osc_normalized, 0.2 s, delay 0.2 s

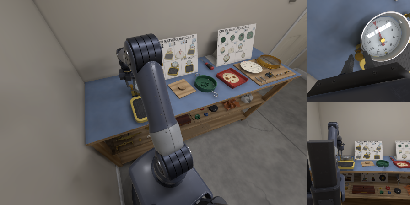R 594 -52 107, -1 -1 -100, -40 -92 2, 33. Base. Camera 6 115 675, 53 -31 -79, -51 -86 0

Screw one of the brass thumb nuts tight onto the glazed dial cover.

[0.005, 0.001, 0.001, -0.001, 0.003, 0.009, 0.64, 0.000, 0.000, 0.000]
